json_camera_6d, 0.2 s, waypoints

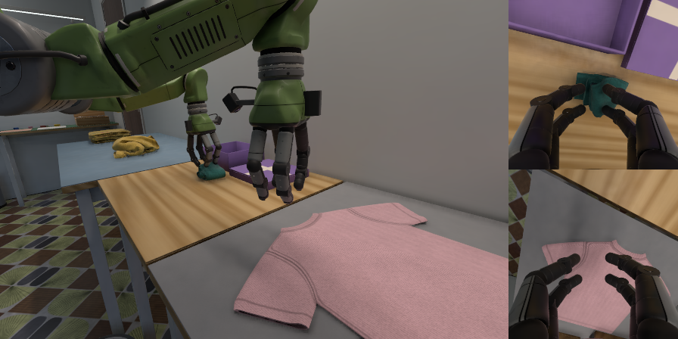R 41 25 366, 4 96 29, 44 -27 85, 36, tips 18 -26 146, 18 26 147, -18 26 146, -18 -26 146. L -154 -25 783, 12 97 22, 76 6 -65, 24, tips 19 21 146, 18 -19 145, -18 -19 146, -18 22 145. Base. Camera 241, -4 -96 -28
{"right": {"position": [0.041, 0.025, 0.366], "rotation": [-0.897, -0.093, 0.433, 0.441, -0.274, 0.855], "gripper": 0.036, "thumb": [0.018, -0.026, 0.146], "index": [0.018, 0.026, 0.147], "middle": [-0.018, 0.026, 0.146], "ring": [-0.018, -0.026, 0.146]}, "left": {"position": [-0.154, -0.025, 0.783], "rotation": [0.641, -0.248, 0.726, 0.758, 0.057, -0.650], "gripper": 0.024, "thumb": [0.019, 0.021, 0.146], "index": [0.018, -0.019, 0.145], "middle": [-0.018, -0.019, 0.146], "ring": [-0.018, 0.022, 0.145]}, "base": [0.000, 0.000, 0.000]}

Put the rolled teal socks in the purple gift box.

{"right": {"position": [0.041, 0.025, 0.367], "rotation": [-0.897, -0.092, 0.433, 0.441, -0.274, 0.855], "gripper": 0.036, "thumb": [0.018, -0.026, 0.146], "index": [0.018, 0.026, 0.147], "middle": [-0.018, 0.026, 0.146], "ring": [-0.018, -0.026, 0.146]}, "left": {"position": [-0.145, -0.041, 0.768], "rotation": [0.691, -0.234, 0.684, 0.722, 0.181, -0.668], "gripper": 0.013, "thumb": [0.019, 0.019, 0.145], "index": [0.018, -0.016, 0.144], "middle": [-0.018, -0.015, 0.144], "ring": [-0.018, 0.016, 0.144]}, "base": [0.000, 0.000, 0.000]}
